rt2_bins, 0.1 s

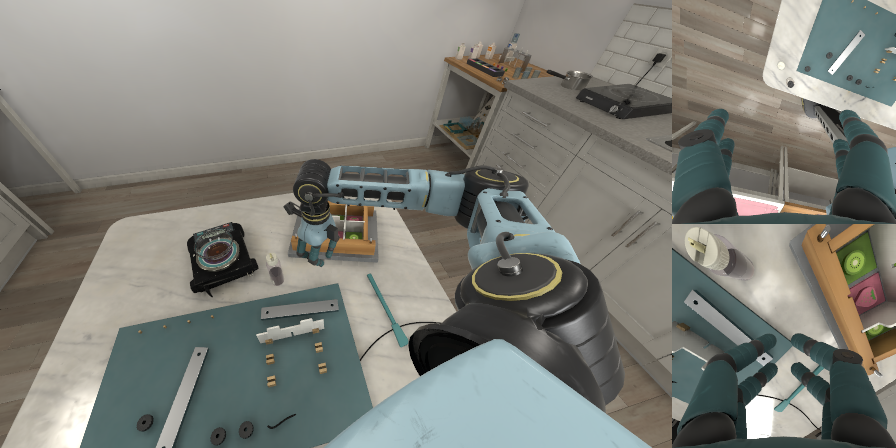R 441 -304 126, 1 -1 -100, 20 -98 1, 14, tips 19 -15 131, 19 15 131, -19 16 131, -19 -15 131. L 359 371 475, 0 0 -100, -19 -98 0, 112, tips 19 66 131, 19 -66 131, -19 -66 131, -19 66 131. Base. Head -43 46. Camera 112 -55 653, 51 -48 -71, -68 -73 0

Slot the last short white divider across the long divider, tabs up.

0 120 143 128 128 128 151 222 128 128 128 128 128 128 128 128 128 128 128 128 128 128 128 128 128 128 0 128 128 128 128 128 128 128 128 128 128 128 128 128 128 128 128 128
